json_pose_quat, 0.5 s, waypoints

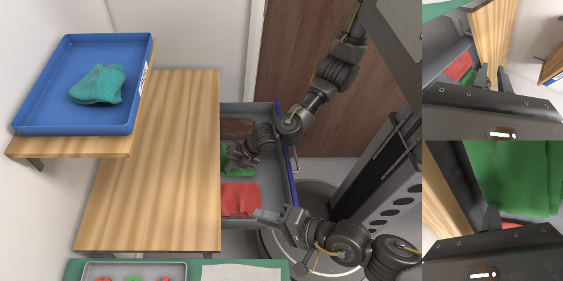R 448 -28 696, 52 0 -85, -85 1 -52, 0. L 375 235 877, 77 -44 -47, 40 -24 88, 22. Base. Camera 477 516 1557, 3 -61 -79, -100 -2 -2
{"right": {"position": [0.448, -0.028, 0.696], "rotation": [0.192, -0.678, 0.683, -0.193], "gripper": 0.000}, "left": {"position": [0.375, 0.235, 0.877], "rotation": [0.446, 0.742, 0.428, 0.259], "gripper": 0.022}, "base": [0.000, 0.000, 0.000]}

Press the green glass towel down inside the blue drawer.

{"right": {"position": [0.448, -0.027, 0.676], "rotation": [0.191, -0.679, 0.682, -0.192]}, "left": {"position": [0.376, 0.235, 0.877]}}
